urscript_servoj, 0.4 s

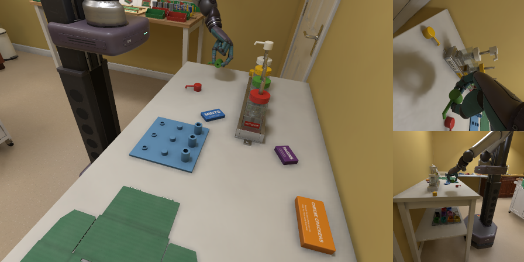R joints -88 63 -55 107 3 31 50, 444 187 949, -9 -49 -86, 98 -18 0, 26, tips 14 26 125, 24 66 125, 7 68 125, -10 42 58, -22 41 53. Torso joints 781. Base. Camera 586 -705 1289, -18 76 -63, 96 29 7
servoj([-1.5272, 1.1077, -0.9651, 1.8661, 0.0461, 0.5358, 0.8714])
rq_move(185)
set_thumb([0.014, 0.026, 0.125])
set_index([0.024, 0.066, 0.125])
set_middle([0.007, 0.068, 0.125])
set_ring([-0.010, 0.042, 0.058])
set_little([-0.022, 0.041, 0.053])
set_torso([0.781])
set_base([0.000, 0.000, 0.0000])

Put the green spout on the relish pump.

servoj([-1.4729, 0.9253, -0.9362, 2.0269, 0.1043, 0.2744, 0.8521])
rq_move(225)
set_thumb([0.015, 0.032, 0.124])
set_index([0.024, 0.063, 0.125])
set_middle([0.006, 0.065, 0.124])
set_ring([-0.011, 0.043, 0.057])
set_little([-0.021, 0.040, 0.052])
